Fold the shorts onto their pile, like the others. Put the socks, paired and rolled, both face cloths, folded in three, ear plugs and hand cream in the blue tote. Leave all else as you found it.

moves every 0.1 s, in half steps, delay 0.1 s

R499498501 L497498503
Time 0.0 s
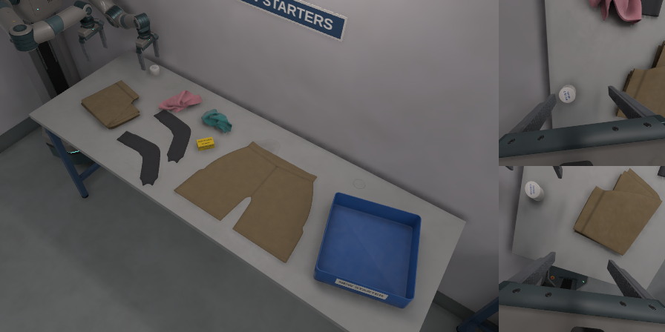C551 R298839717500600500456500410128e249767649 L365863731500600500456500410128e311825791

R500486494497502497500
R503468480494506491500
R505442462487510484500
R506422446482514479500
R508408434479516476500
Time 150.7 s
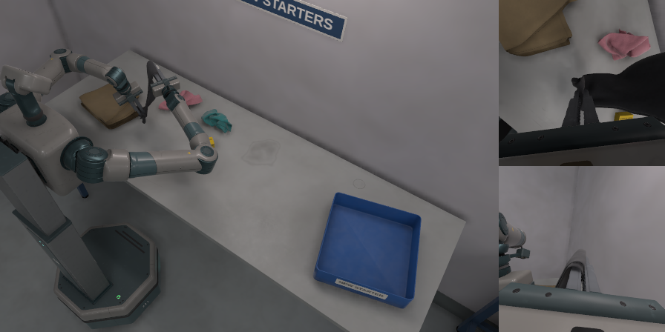C551 R389802645449487585586500551004e458817510 L371856618523596514583473549008e282800649

hold
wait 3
R496496499
L500498500
hold
hold
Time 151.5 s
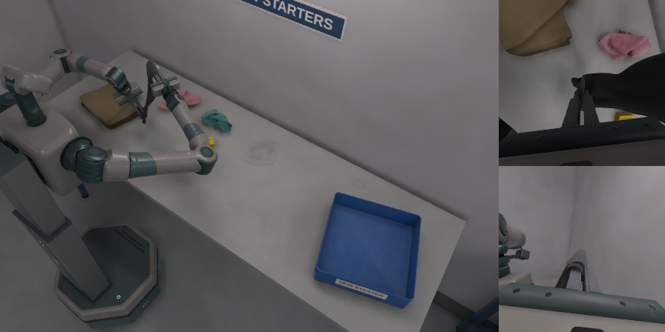C551 R389802645449486585586500551004e458818510 L371856618523596514583473549008e282800649

hold
hold
L499500499499500501540
L499500499499500501540
L499498499500500500538
hold
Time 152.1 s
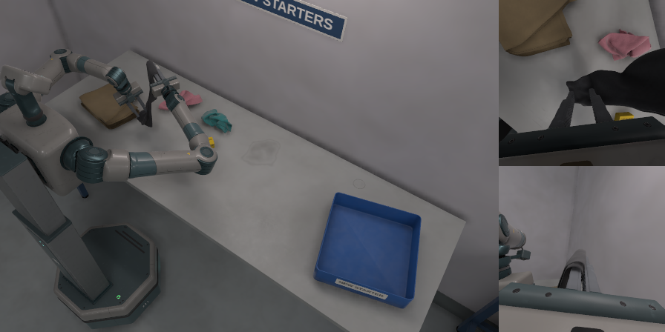C551 R389802645449486585586500551004e458818510 L371856618523597513583474549048e282800649

hold
hold
hold
hold
hold
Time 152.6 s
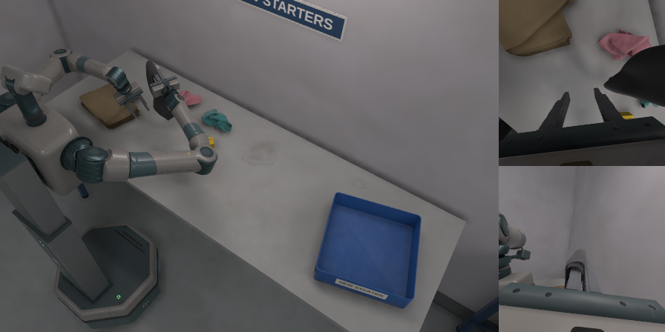C551 R389802645449486585586500551004e458818510 L371856618523596513583473549060e282800649

hold
hold
hold
L487480493501500499504
L476460487503500497511
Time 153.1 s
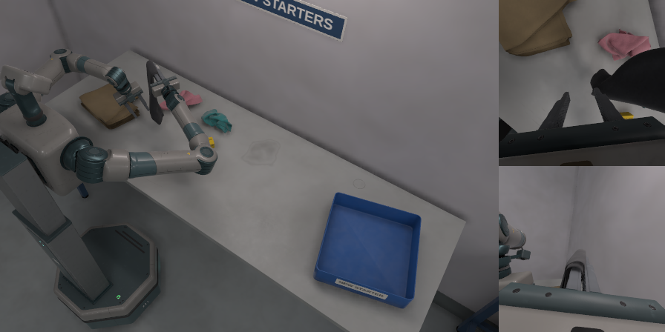C551 R389802645449486585586500551004e458818510 L371856618523596513583473549060e282800649

L462430481503500494500
L455412477504500493508
L458398480504500493500
L463390486506500492503e477430508
L477384494506500489500e479428507
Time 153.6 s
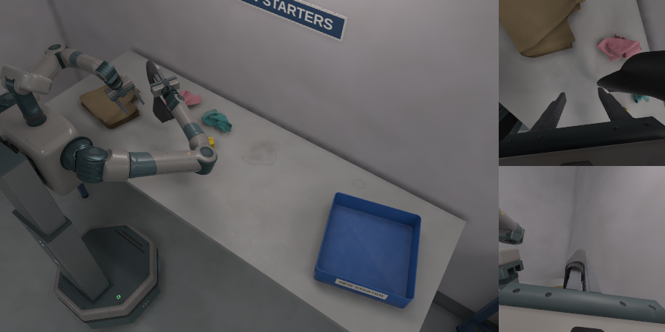C551 R389802645449486585586500551004e458818510 L365843615527595516582469548079e278794650

L489380500509502486500
L499378507510500482500
L504378513511500480504
L510380518513500479500
L514380526513500479500
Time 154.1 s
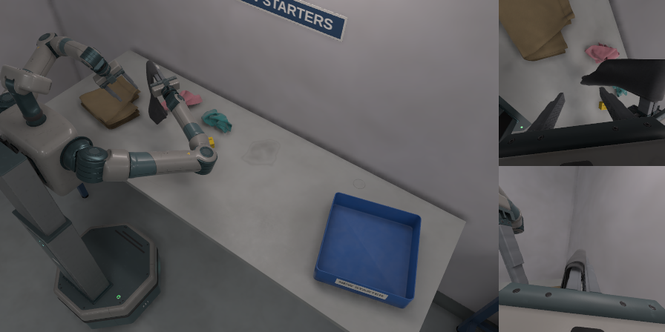C551 R389802645449486585586500551004e457818510 L363819616537591521578458546086e273780651

L518382533513500479500
L521384541511500480504
L524388547513500482500
L526392550511500483500e484458496
L524408544510500485500e487466496
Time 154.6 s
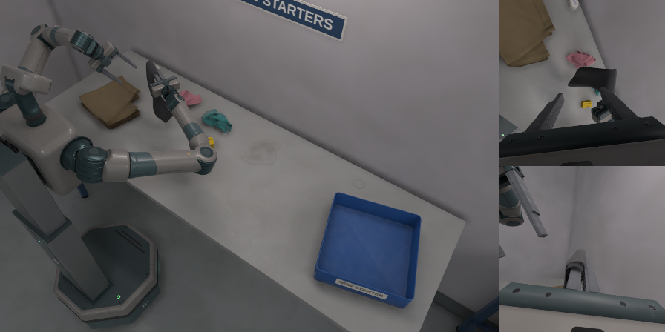C551 R389802645449486585586500551004e457818510 L366796623549583528571444542090e270769651

L520430534507500487500
L511458520
hold
hold
hold
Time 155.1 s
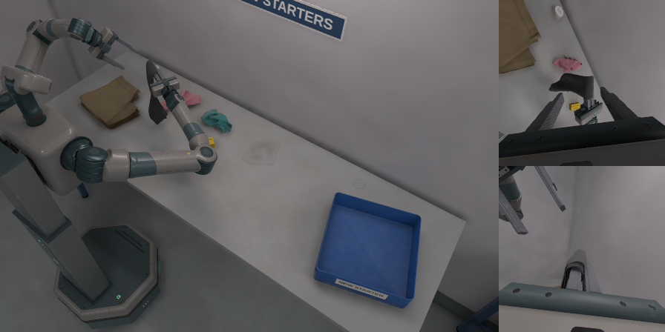C551 R389802645449486585586500551004e457818510 L370783630555577532567437539090e268764650

hold
hold
hold
hold
L499498496
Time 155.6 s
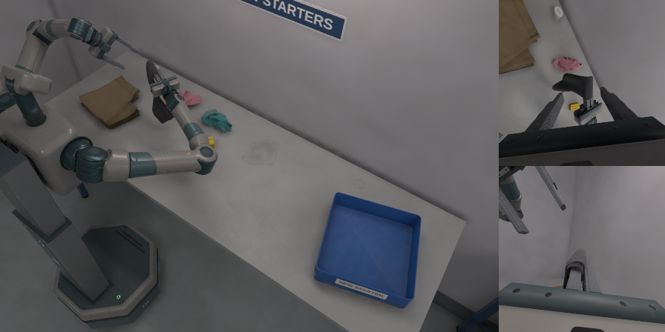C551 R389802645449486585586500551004e457818510 L370783630555577532566436539090e268764650

hold
hold
hold
hold
hold
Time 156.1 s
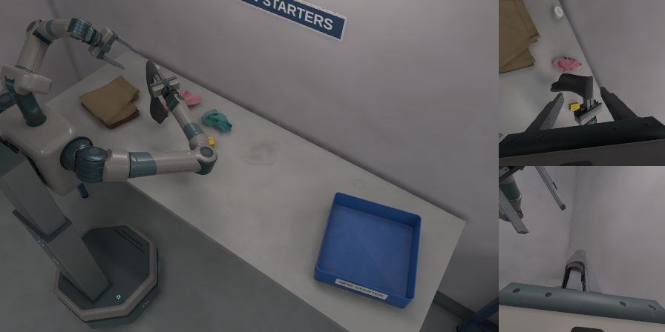C551 R389802645449486585586500551004e457818510 L370783630555577532566436539090e268764650

hold
hold
hold
hold
hold
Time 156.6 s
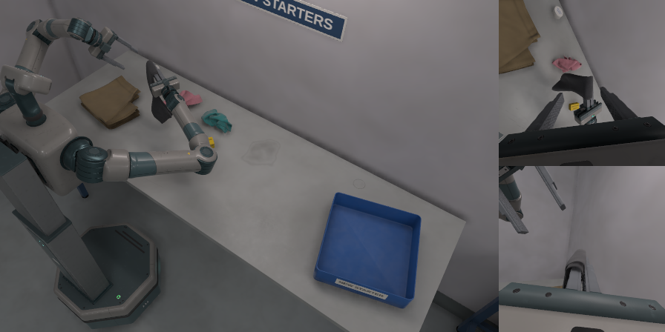C551 R389802645449486585586500551004e457818510 L370783630555577532566436539090e268764650

hold
hold
hold
hold
hold
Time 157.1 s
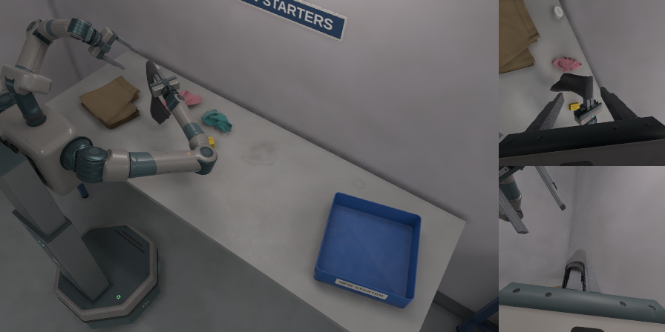C551 R389802645449486585586500551004e457818510 L370783630555577532566436539090e268764650

hold
R499498499491498517500
R499498499481494532500
R499498499467492555500
R500498497458488569500
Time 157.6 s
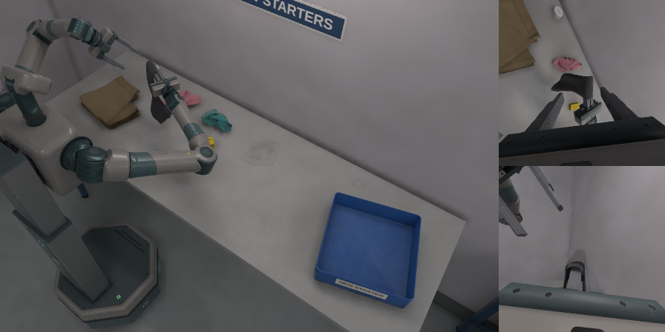C551 R389802645449486585585508552004e457818510 L370783630555577532566436539090e268764650

R499498496453488577500
R499498496451486582500
R497498497451486582500
R499498499451486584500
R499498499451486584500
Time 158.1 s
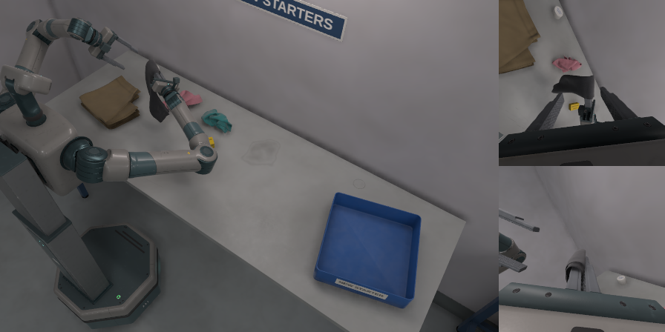C551 R389802645449486585561564547004e458817510 L370783630555577532566436539090e268764650

R499498499450486583500e507476504
R499498496450486583500e508470506
R499498496451486582500e510464507
R497498497450488583500e511460506
R497496497451488582500e510456510
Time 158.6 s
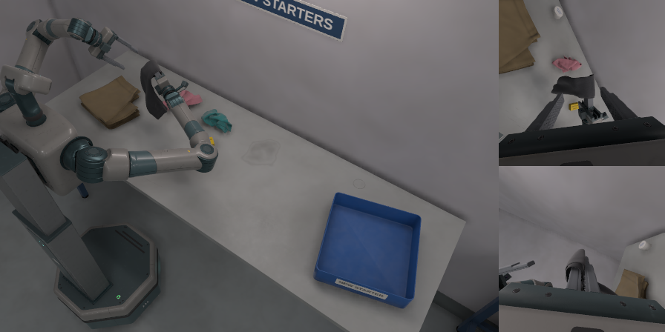C551 R389802645449486585508597521004e459814510 L370783630555577532566436539090e268764650

R497496497450488583500
R497498497450486583500
R497498497450486583500
R497498497450486583500
R497498497450486583500
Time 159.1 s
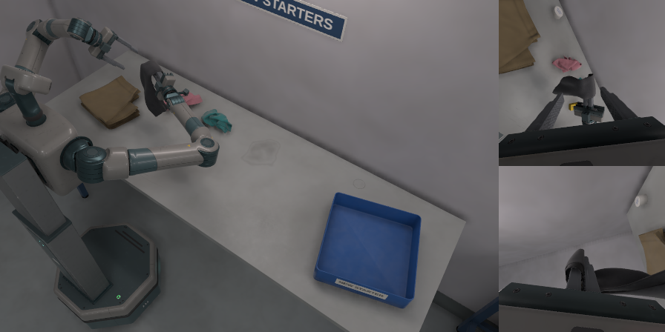C551 R389802645449486585452586485004e461806511 L370783630555577532566436539090e268764650

R497498497450486583500
R497496497450488583500
R497496497450488583500
R496498496450488583500
R497498497453486580500e500484508
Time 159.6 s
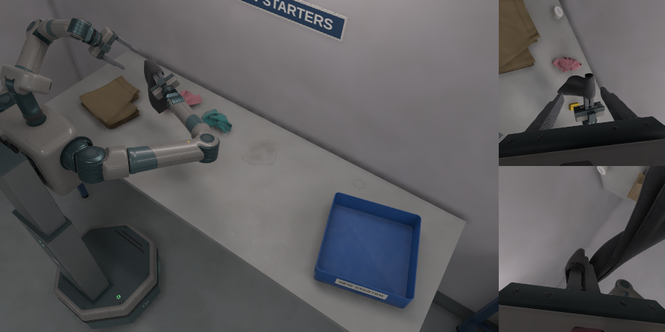C551 R389802645449487585417536457004e462802512 L370783630555577532566436539090e268764650

R497498497461488569500
R497496497470492552500
R497496497483496531500
hold
R497498497
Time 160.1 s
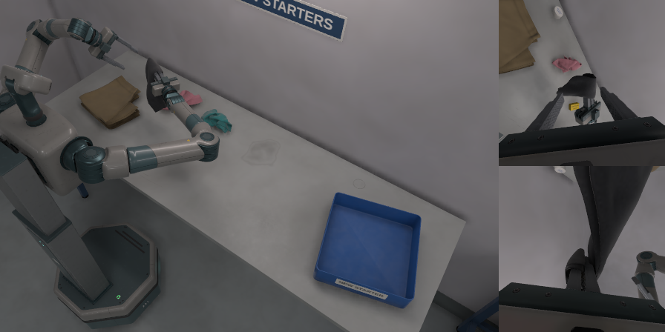C551 R389802645449486585416485448004e462800512 L370783630555577532566436539090e268764650

R497498497499500501500
hold
hold
hold
hold
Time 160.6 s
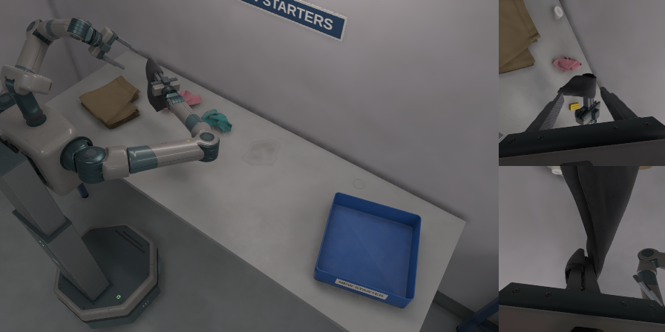C551 R389802645449486585417483448004e462801512 L370783630555577532566436539090e268764650

hold
hold
hold
hold
hold
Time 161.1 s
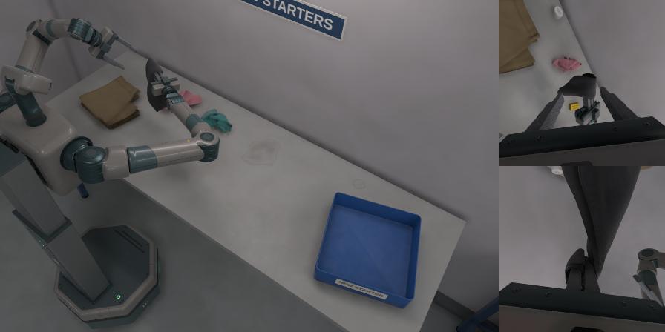C551 R389802645449486585417483448004e462801512 L370783630555577532566436539090e268764650

hold
hold
hold
hold
hold
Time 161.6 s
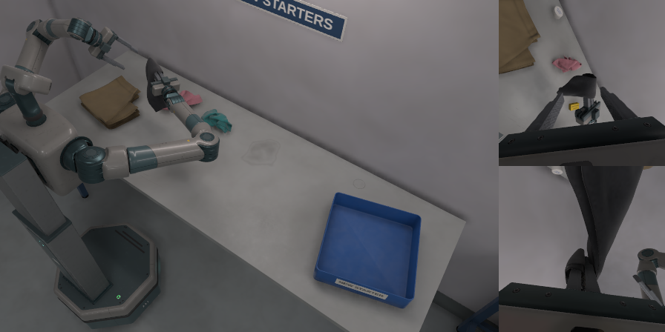C551 R389802645449486585417483448004e462801512 L370783630555577532566436539090e268764650

hold
hold
R497498497499500501500
R497502497491500503500e501490501
R497504497482502507500e503478503
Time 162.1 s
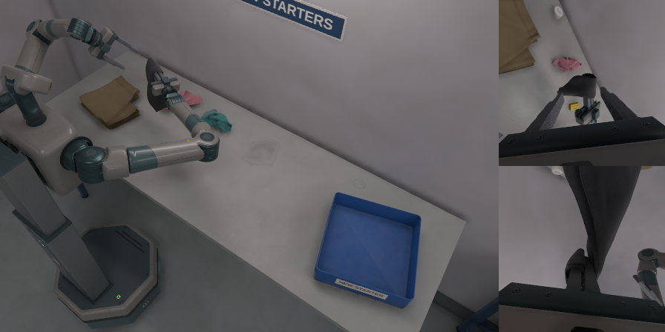C551 R389802645449486585417483448004e462801512 L370783630555577532566436539090e268764650

R497510497470502510500
R496514496462504512500
R496516496456504515500
R499516496453504515500
R500518497453504515500
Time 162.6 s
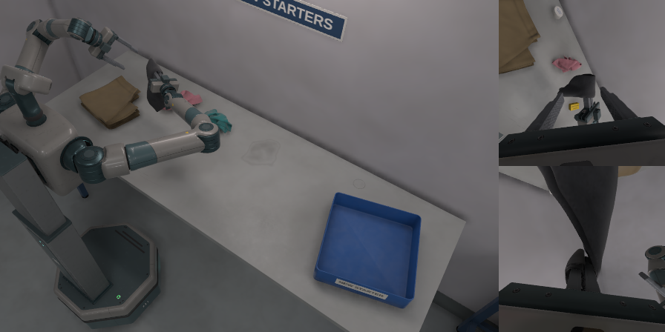C551 R389805645452501587418465455004e463788513 L370783630555577532566436539090e268764650

R500518497453506515500
R500516497453506515500
R500514494453506515500
R500512494453506515500
R499510493455506517500
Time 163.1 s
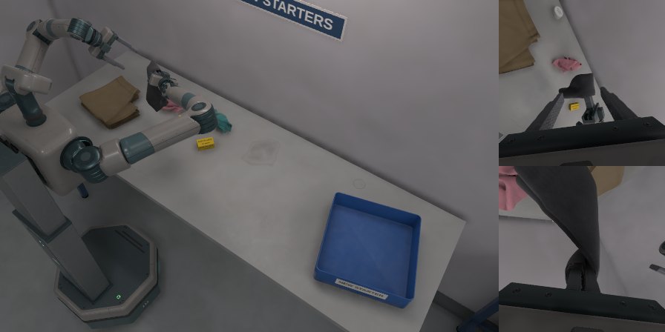C551 R389809645453524585422444472004e460765517 L370783630555577532566436539090e268764650

R500506494459508521500
R500504494463510528500
R500500494467514532500 L500498497
R500500497473518535500
R500498497476518535500
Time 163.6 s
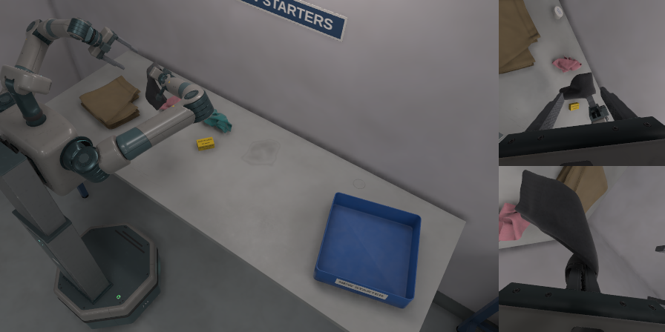C551 R389810644453538579433426495004e456752519 L370783630555577532566436539090e268764650

R499498499476520538500
R500498497476520538500
R500498497476520538500
R499498496476520538500
R499498496476518538500
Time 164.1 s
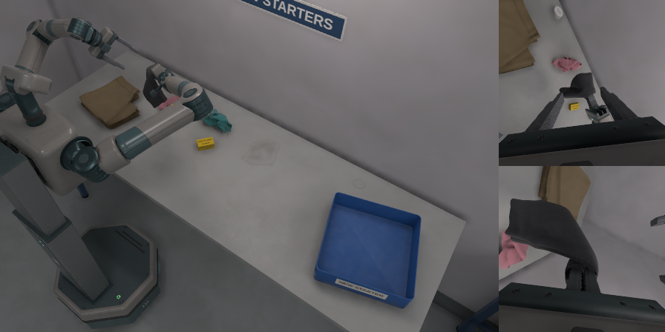C551 R389810644453539579455412517004e455751520 L370783630555577532566436539090e268764650

R499498499476518538500
R499498499476518538500
R499498499476520538500
R500498497476520538500
R499498496477520537500
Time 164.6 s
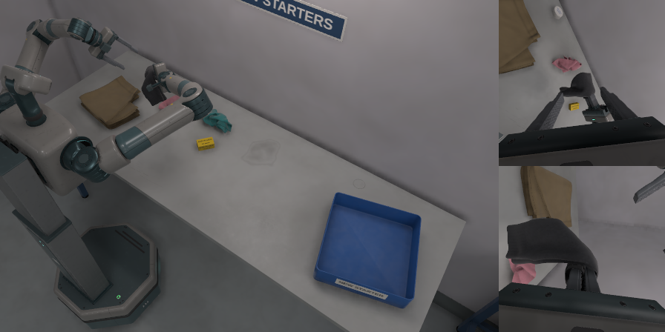C551 R389810644453540579483408537004e455750520 L370783630555577532566436539090e268764650

R499498496477518537500
R499498496480516531500
R500498497484512524500
hold
R499498499496504507500
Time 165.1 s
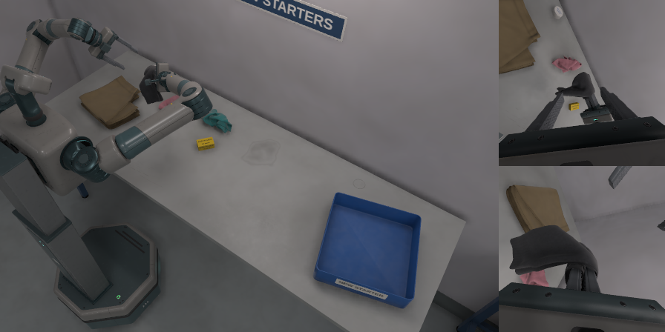C551 R389810644453541578508414550004e455749520 L370783630555577532566436539090e268764650

hold
hold
R500498497
hold
hold
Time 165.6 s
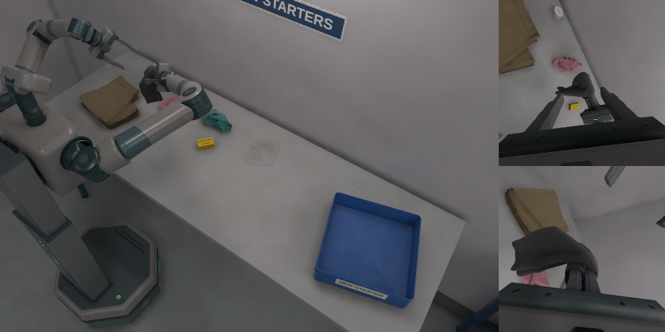C551 R389811644453541578510414551004e455749520 L370783630555577532566436539090e268764650

hold
R500498497
R501498496
hold
hold
